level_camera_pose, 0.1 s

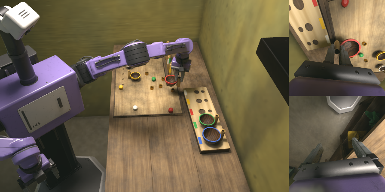R -369 876 442, 0 100 0, 73 0 68, 94. L 189 918 1072, -1 100 1, -95 -1 32, 19. Base. Camera 1058, 0 70 71, 100 0 0
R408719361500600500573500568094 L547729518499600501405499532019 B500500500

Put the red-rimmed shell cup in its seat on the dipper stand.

L562731504500600500401500514000
